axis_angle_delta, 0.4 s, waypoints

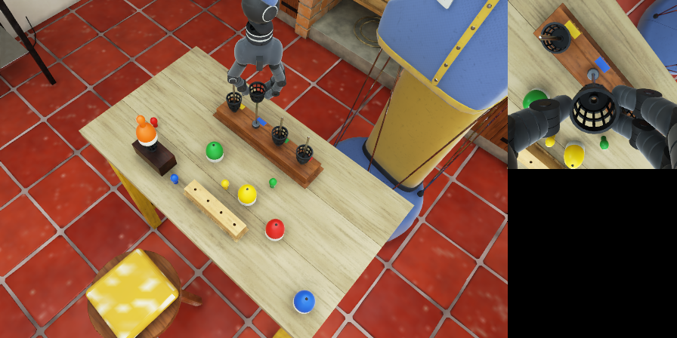R 567 -216 212, 0 0 -100, -83 56 0, 36, tips 0 -30 177, 15 28 178, -15 29 178. Base. Camera 981 292 992, -30 -36 -88, -80 60 2

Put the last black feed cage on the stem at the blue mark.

position: 0.0 0.0 -5.8; rotation: 0.27 -0.96 0.05 0.1; gripper: 2.2; thumb: 0.0 1.0 -0.3; index: 0.0 -0.9 -0.2; middle: 0.0 -0.8 -0.2
base: 0.0 0.0 0.0
